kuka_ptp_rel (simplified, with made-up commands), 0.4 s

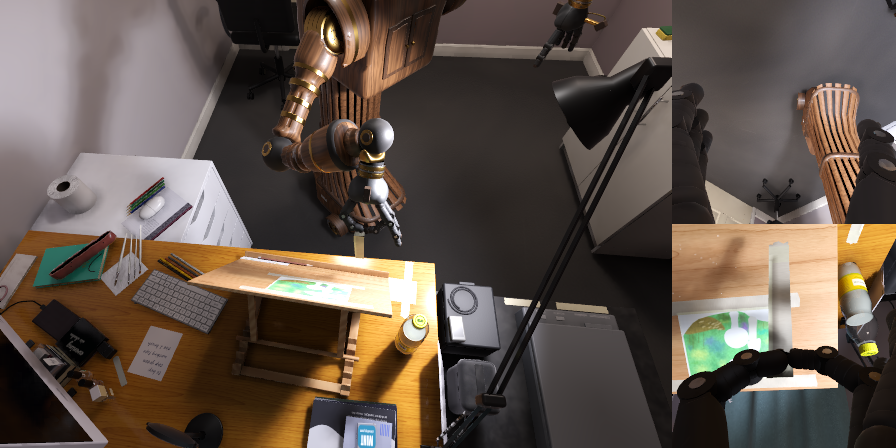R joints 19 50 121 26 -114 -31, 520 -503 1023, 36 -45 -82, 76 65 -2, 0, tips 0 -6 127, 23 88 140, 0 10 129, -23 88 140. L joints -12 140 121 -49 56 -66, 435 370 1085, 0 0 -100, 0 -100 0, 126, tips 0 76 145, 23 -74 147, 0 -74 147, -23 -74 147. Torso joints 717. Camera 819 -799 1752, -42 31 -85, 63 78 -3

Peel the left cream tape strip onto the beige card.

R: PTP_REL {A1 1.92, A2 -6.06, A3 -6.77, A4 -5.72, A5 4.14, A6 -5.90}
L: PTP_REL {A1 0.07, A2 -0.27, A3 0.01, A4 -0.23, A5 0.14, A6 0.08}
